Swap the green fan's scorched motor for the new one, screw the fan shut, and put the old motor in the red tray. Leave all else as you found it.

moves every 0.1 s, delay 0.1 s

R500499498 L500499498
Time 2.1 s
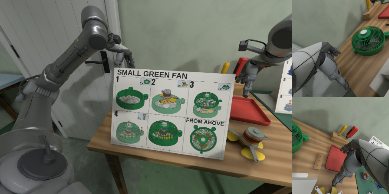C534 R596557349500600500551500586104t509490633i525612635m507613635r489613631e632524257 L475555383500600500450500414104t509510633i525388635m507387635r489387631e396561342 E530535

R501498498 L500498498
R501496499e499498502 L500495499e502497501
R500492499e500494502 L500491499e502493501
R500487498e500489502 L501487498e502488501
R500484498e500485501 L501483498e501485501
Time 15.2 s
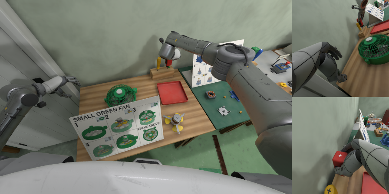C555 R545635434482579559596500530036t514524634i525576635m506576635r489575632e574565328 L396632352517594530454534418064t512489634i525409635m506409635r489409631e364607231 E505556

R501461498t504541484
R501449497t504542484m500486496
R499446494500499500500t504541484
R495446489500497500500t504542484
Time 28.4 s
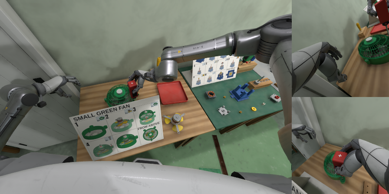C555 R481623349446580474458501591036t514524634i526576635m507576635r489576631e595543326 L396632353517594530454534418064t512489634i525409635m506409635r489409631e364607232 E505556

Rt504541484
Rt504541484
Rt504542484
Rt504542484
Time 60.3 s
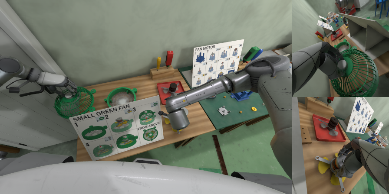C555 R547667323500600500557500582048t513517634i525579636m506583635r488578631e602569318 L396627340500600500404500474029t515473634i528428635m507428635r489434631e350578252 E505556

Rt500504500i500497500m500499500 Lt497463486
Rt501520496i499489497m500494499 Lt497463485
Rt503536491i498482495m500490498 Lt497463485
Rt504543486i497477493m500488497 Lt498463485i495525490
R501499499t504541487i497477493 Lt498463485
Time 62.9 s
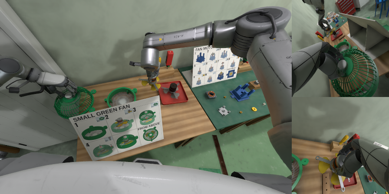C555 R503630377500600498528502596042t514521634i526577635m506581635r489574631e570543331 L396627340500600500404500474029t515473634i526427635m507429635r489434631e350578251 E505556

R443512496502492500500t503542485 Lt500462485
R445516488501493500500t503542485 Lt500462485
R447518481501493501500t503542485 Lt500462485
R450521475501494501500t503542485 Lt500462485
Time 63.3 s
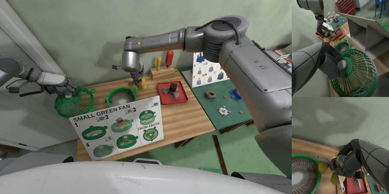C555 R480636376500600499518501598042t514521634i526577635m506581635r489574631e552549331 L396627340500600500404500474029t515473634i524427635m506429635r489434631e350578251 E505556

R453523472501495501500t503542485 Lt500462485
R455525471500495501500t503542485 Lt500462485
R462527476500496500500t503542485 Lt500462485
R476531484501497500500t503542485e474533488 Lt500462485
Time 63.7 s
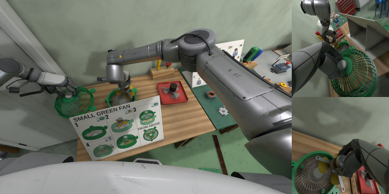C555 R461646366500600499510501599042t514520634i526577635m506581635r489574631e535558328 L396627340500600500404500474029t515473634i524427635m506429635r489434631e351578251 E505556

R489533491t503542485e489540489 Lt500462485
R498530496t503542485e498540490 Lt500462485
R502523498t503542485e500530492 Lt500462485
R503511499t503542485e500517495 Lt500462485
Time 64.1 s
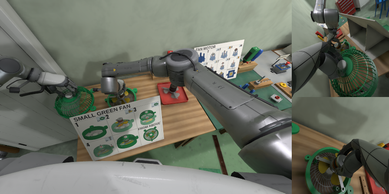C555 R456659363500600499509501600042t514521634i526577635m506581635r489574631e533572324 L396627340500600500404500474029t515473634i524427635m506429635r489434631e351578251 E505556

R501502498t503542485 Lt500462485
Rt503542485 Lt499462485
Rt503542485 Lt499462485
Rt503542485 Lt499462485
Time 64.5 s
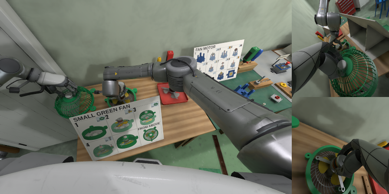C555 R456661363500600500509500600042t514520634i526577635m506581635r489574631e533574323 L396627340500600500404500474029t515473634i524427635m506429635r489434631e351578251 E505556

R502498499t502542485 Lt499462485
Rt502542485 Lt499462485
R502497498t502542485 Lt499462485
Rt502542485 Lt499462485
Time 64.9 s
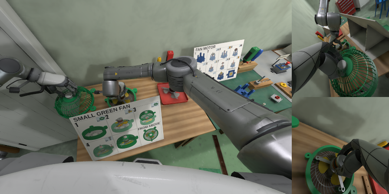C555 R456661363500600500509500600042t514520634i526577635m506581635r489574631e533574323 L396627340500600500404500474029t515473634i524427635m506429635r489434631e351578251 E505556

Rt502542485 Lt499462485
R501498499t502542485 Lt499462485
Rt502542485 Lt499462485
R501500499t502542485 Lt499462485
R501502499t502542485e497508497 Lt499462485
R501504499t502542485e497512496 Lt499462485
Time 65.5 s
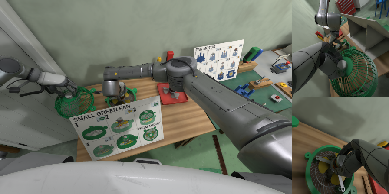C555 R456662363500600500509500600042t514520634i526577635m506581635r489574631e533575323 L396627340500600500404500474029t515473634i524427635m506429635r489434631e351578251 E505556

R501505499t502542485e498513495 Lt498462485
R501505499500500500500t502542485e498512495 Lt498462485
R501505498t502542485e495508496 Lt498462485
R501505498t502542485 Lt498462485
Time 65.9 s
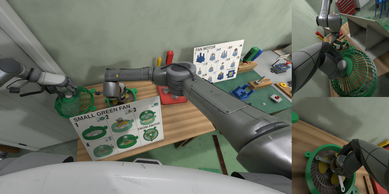C555 R456665363500600499509501600042t514520634i526577635m506581635r489574631e534579322 L396627340500600500404500474029t515473634i524427635m506429635r489434631e351578251 E505556

R501503499t502542485 Lt498462485
R501501499t502542485 Lt498462485
Rt502542485 Lt498462485
Rt502542485 Lt498462485
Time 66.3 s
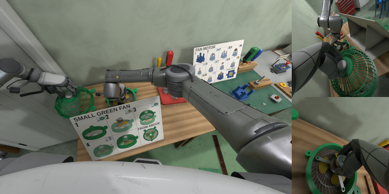C555 R456666364500600500509500600042t514520634i526577635m506581635r489574631e533579322 L396627340500600500404500474029t515473634i524427635m506429635r489434631e351578252 E505556

Rt502542485 Lt498462485
R501501499t501536489i497479493m500487496r501496499 Lt498462485
Rt500516497i499491498m500494499r500499500 Lt498462485
R501500499t500499500i500501500m500500501r500501500 Lt498462485
R501499499m500501500 Lt498462485
Ri500501500m500501500r500501500 Lt497462485
R501498498t500501500i500501500m500501500r500501500 Lt497462485
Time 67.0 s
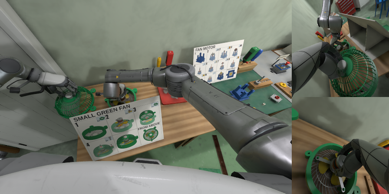C555 R456666364500600499509501600047t513517634i526578635m506582635r488575631e533579321 L396627340500600500404500474029t515473634i524427635m506429635r489434631e351578252 E505556

R502497498t500499500i500502500m500502500r500503500 Lt497462485
R502494499t499495500i500507500m500506500r500508500 Lt497462485
R501490499t499493500i499510500m500509500r500513500 Lt497462485
R501482499i499509500m500508500r500511500 Lt497462485
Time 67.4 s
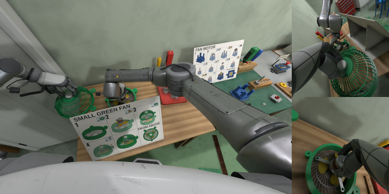C555 R456664364500600500509500600057t512513634i526585636m506589636r488583631e534578322 L396627340500600500404500474029t515473634i524427635m506429635r489434631e351578252 E505556

R501473498t500498500m500504500r500507500 L502498499t497462485
R506462502501502501500i500501500m500500499 L511498502500501500500t497462485
R514456508501505502500t500501500m500498500 L523498507500502500500t497462485
R526461516503509504500m500498500e525482511 L537498513500503500500t497462485
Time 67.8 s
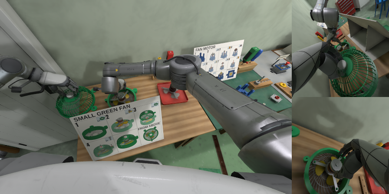C555 R459650365499600501512499599063t512511634i525590636m506591635r488590631e539570326 L400627342500600500403500475029t515473634i524427635m506429635r489434631e352579255 E505556

R537472524504513506500m500498500 L547498517500503500500t497462485
R544480528505515507500 L551498519500504500500t497462485
R546482530506516507500 L552498519501504500500t497462485
R545483528506516507500 L552498519501504499500t496462485
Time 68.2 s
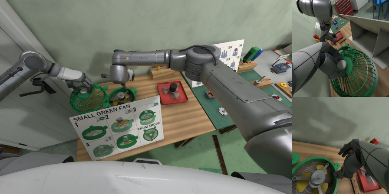C555 R474640376490599509531494595062t512512634i525590636m506590635r488590631e552565329 L419627349499600499402499480029t515473634i524427635m506429635r489434631e357585269 E505556

R544483527506516507500 L552498518501504499500t496462485
R544483528506515506500 L552498518501504499500t496462485
R544483529507515506500e529499499 L552499519501504499500t496462485
R545483529507516507500 L552500519501504499500t496462485
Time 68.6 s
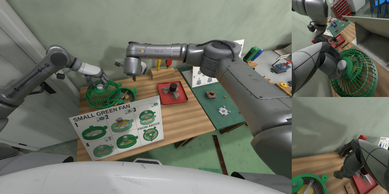C555 R491634389484597521552491585062t512512634i525590636m506590635r488590631e566562330 L440627357500600500401500486029t515473634i524427635m506429635r489434631e367592286 E505556

R545484528506516507500 L551502518501504500500t496462485
R544484528506516507500 L539511513t496462485m500512496
R543484528507516507500 L524523507500501500500t496462485e523519511
R543483527507516507500 L510531502t496462485
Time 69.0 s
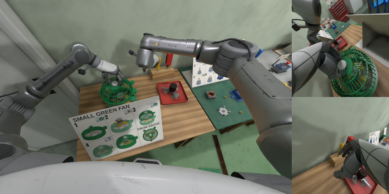C556 R508628401480592533571490570062t512512634i525590636m506590635r488590631e575561328 L455632363500600499401500490029t515473634i524427635m506429635r489434631e378598296 E505556

R542482527506516507500 L503533499501500499500t496462485
R543483528506515507500 L500529498t496462485
R544483528507516507500 L501525498t496462485
R544484528507516507500 L502515499t496462485
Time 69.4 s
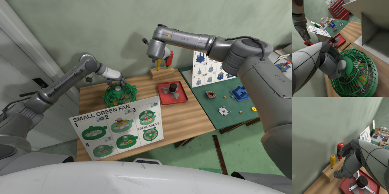C555 R526621414480587545585493552062t512512634i525590636m506590635r488590631e583559327 L457645363501600500401501490029t515473634i524427635m506429635r489434631e381604293 E505556

R544484528507516507500 L501506499t495462485
R542485527506515507500 Lt495462485
R539488525506514507500e500494501 Lt495462485
R529498518505511505500e495497502 Lt495462485
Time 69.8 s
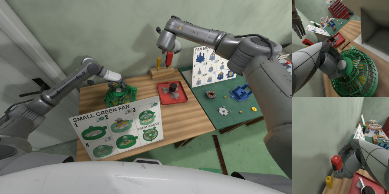C555 R543615426482581556595499532062t512512634i525590636m506590635r488590631e586557327 L456646363501600500401501490029t515473634i524427635m506429635r489434631e381605292 E505556

R517509509503506502500 Lt495462485
R506511502 Lt495462485
R502505499501501500500 Lt495462485
Lt495462485i498526490
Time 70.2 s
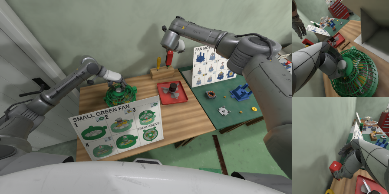C556 R547618429484579559596500526062t512512634i525590636m506590635r488590631e585558327 L456646363501600500401501490029t515473634i524427635m506429635r489434631e381605292 E505556

Lt495462485
Lt495462485
R501499499 Lt494462485
L501499499t494462485
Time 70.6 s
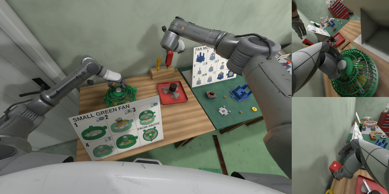C555 R547618429484579560597500526062t512512634i525590636m506590635r488590631e585558327 L456646363501600500401501490029t515473634i526428635m506429635r489434631e381605293 E505556

L502501498501500500500t494462485
L502502498502499500500t494462485
Lt494462485
Lt494462485
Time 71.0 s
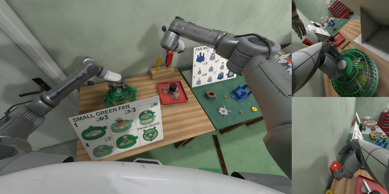C555 R547618429484579560597500526062t512512634i525590636m506590635r488590631e585558327 L457647363501600502401501489029t515473634i526428635m506429635r489434631e381605292 E505556

Lt494462485
Lt494462485
Lt494462485
L501499498t494462485
L501500498501500501500t494462485
L500501498t494462485
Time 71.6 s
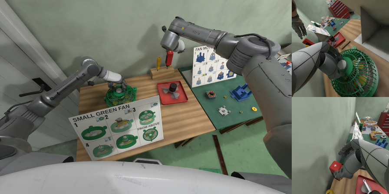C555 R547618429484579560597500526062t512512634i525590636m506590635r488590631e585558327 L457647363501600502401501489029t515473634i526428635m506429635r489434631e381606291 E505556

Lt494462485
L501500499t494462485
L501501499t494462485
Lt494462485
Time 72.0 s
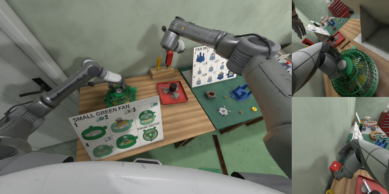C555 R547618429484579560597500526062t512512634i525590636m506590635r488590631e585558327 L457648363500600503401500489029t515473634i526428635m506429635r489434631e381606291 E505556

L501500499t494462485
L501500499t494462485
L501501498t494462485
L500502498t494462485
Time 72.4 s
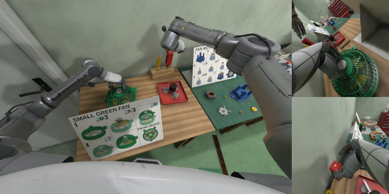C555 R547618429484579560597500526062t512512634i525590636m506590635r488590631e585558327 L457649363500600503401500489029t515473634i526428635m506429635r489434631e381606291 E505556

L500502498t494462485
Lt494462485
Lt494462485
Lt494462485
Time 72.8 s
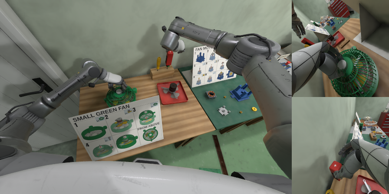C555 R547618429484579560597500526062t512512634i525590636m506590635r488590631e585558327 L456650363500600503401500489029t515473634i526428635m506429635r489434631e381606291 E505556

Lt494462485
L501499499500499500500t494462485
L501498500t494462485
L501498500500499500500t494462485
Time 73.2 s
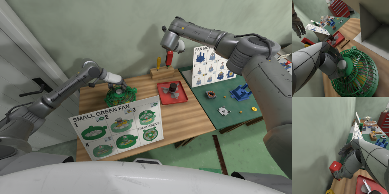C555 R547618429484579560597500526062t512512634i525590636m506590635r488590631e585558327 L456650363500600502401500488029t515473634i526428635m506429635r489434631e381606291 E505556

L502498500500499500500t494462485
Lt494462485
L501498499501499500500t494462485
L500498499t494462485
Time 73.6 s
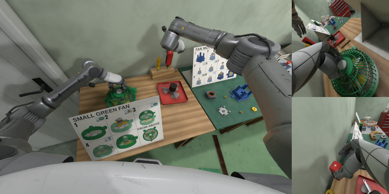C555 R547618429484579560597500526062t512512634i525590636m506590635r488590631e585558327 L457649363500600503401501487029t515473634i526428635m506429635r489434631e381607291 E505556

L499498499t494462485
Lt494462485
L501499498t494462485
L502500498500501500500t494462485
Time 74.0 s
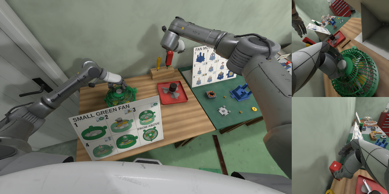C555 R547618429484579560597500526062t512512634i525590636m506590635r488590631e585558327 L456649363500600503401501487029t515473634i526428635m506429636r489434631e381607290 E505556

Lt494462485
L501500498500501501500t494462485i496526490m501512495
Lt494462485
Lt494462485
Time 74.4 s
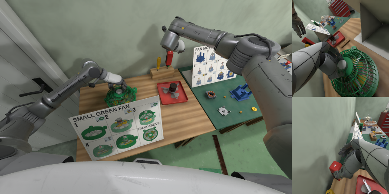C555 R547618429484579560597500526062t512512634i525590636m506590635r488590631e584558327 L456650363500600503401500488029t515473634i526428635m507429635r489434631e381606291 E505556

Lt494462485
Lt494462485m500511496
Rr500499500 Lt499467488i497524491m500510496
R499508503500499500500t501504500i500496500m500496500r500496500 Lt496484496i498511497m500505498
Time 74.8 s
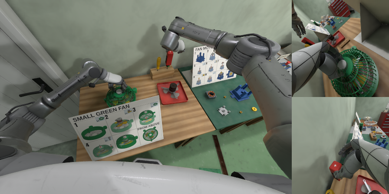C555 R547618429484579560597500526062t512512634i525590636m506590635r488590631e584558327 L456650363500600503401500488029t515473634i526428635m507429635r489434631e381606291 E505556

R497520510t501505500i500495500m500495500r500495500 L501499499t500501500i499500500m500501500
R496532512i500495500m500495500r500495500e472513503 Li499499500m500499500r500499500
R497537511t501504500i500495500m500495500r500495500e468513503 L500498499
R498531507500500500500t501504500i500495500m500495500r500495500e471511502 Lt500499500i500499500m500499500r500498500
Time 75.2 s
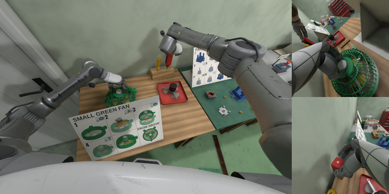C555 R546629434483579559596500527050t513517634i525584636m506584635r488584631e576563328 L456650363500600503401500488033t514476634i526426636m507427636r489433631e381606291 E505556

R499522503t501504500i500495500m500495500r500495500e478511500 L501497498t500501500i500498500m500498500r500497500
R501510500t501504500i500495500m500495500r500495500e486506500 L501494498t499504500i500495500m500494500r500493500
Rt501504500i500494500m500495500r500495500e491502500 L501490498t499507499i499492499m500491499r500488500
Rt500499500i500494500m500495500r500495500 L501482499t499504500i499495500m499494500r500489500
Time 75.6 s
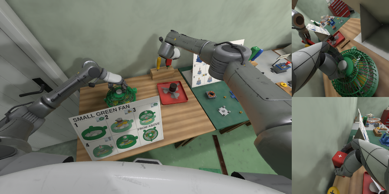C555 R545636435483579559596500527041t514521634i525578636m506577635r488577631e571565329 L456648363500600503401500488043t514479634i526420635m507421635r489425631e381606291 E505556

Ri500500499m500495500r500495500 L501473500t500501500i499498500
Rt501513498i499494498m500498499r500496500 L501476500
Rt503531492i498487496m500496498r500497500 L501487499i500501500
Rt505543485i498478494m500491496 Lt500499500
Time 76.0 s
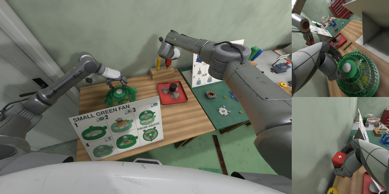C555 R545636435484579559596500527038t514522634i525576635m506576635r489573631e571565329 L456640363500600503401500488046t513481634i525418635m506419636r489419631e379603293 E505556

R501499498t504541485i498477493m500489496r500494498
Rt504540485i497475492m500487495r500492498
Rt504540485i497475492
Rt504540485m500487496r500493498
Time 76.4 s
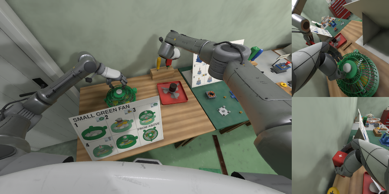C555 R545636435484579559596500527036t514524634i525576635m506576635r488572631e571565329 L456640363500600503401500488045t514480634i525419635m506419636r489419631e379603293 E505556

Rt504541485
Rt504541484
R500499498t504541485
Rt504541485
Rt504541485
Rt504541485
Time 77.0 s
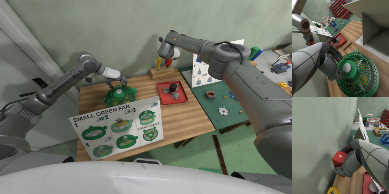C555 R545636435484579559596500527036t514523634i526575635m506576635r488572631e570565329 L456640363500600503401500488045t514480634i525419635m506419636r489419631e379603293 E505556

Rt504541485
R501494498t504541485 Lt500498500i500503500m500503500r500503500
R501482498t504541485 Lt501496500i500505500m500506500r500505500
R501466499t504541485i497477493 Lt501496500i500505500r500505500
R501452499t504541485 Lt501496500i500505500m500506500r500505500
